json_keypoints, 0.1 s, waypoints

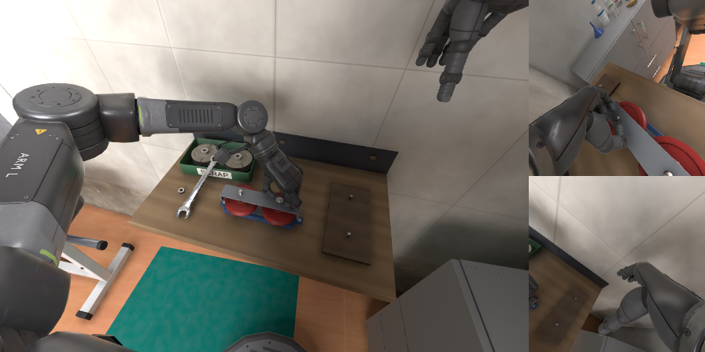R 472 -159 1264, 0 0 -100, 100 0 0, 96, tips 15 -12 123, 21 106 124, 4 106 125, -13 107 122, -28 104 102. L 425 53 945, 0 1 -100, 41 91 1, 16, tips 18 -25 107, 17 -68 108, 7 -44 74, -10 -40 65, -22 -40 58. Base. Head 14 46. Camera 82 -2 1414, 66 18 -73, 24 -97 -2
{"right": {"points": [472.1, -159.6, 1384.1, 414.3, -159.5, 1263.9, 530.3, -159.5, 1264.2], "thumb": [14.9, -12.0, 123.1], "index": [21.1, 105.7, 124.2], "middle": [3.9, 106.3, 125.3], "ring": [-12.5, 106.7, 121.6], "little": [-28.2, 104.4, 102.2]}, "left": {"points": [425.4, 51.6, 1064.9, 432.6, 68.8, 945.0, 418.1, 36.2, 944.8], "thumb": [17.6, -25.2, 106.8], "index": [17.1, -67.9, 108.1], "middle": [6.6, -43.9, 73.5], "ring": [-9.7, -40.3, 65.5], "little": [-21.9, -39.8, 57.6]}, "base": [0.0, 0.0, 0.000], "head": [0.244, 0.802]}

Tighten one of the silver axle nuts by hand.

{"right": {"points": [472.5, -159.8, 1384.4, 414.3, -159.8, 1264.5, 530.3, -159.8, 1264.3]}, "left": {"points": [425.6, 52.9, 1065.1, 428.0, 70.1, 945.1, 423.3, 35.0, 945.2], "thumb": [17.8, -25.6, 106.2], "index": [17.0, -67.9, 108.0], "middle": [6.6, -43.9, 73.4], "ring": [-9.8, -40.8, 65.4], "little": [-21.8, -39.9, 58.0]}, "base": [0.1, 0.1, 0.001]}
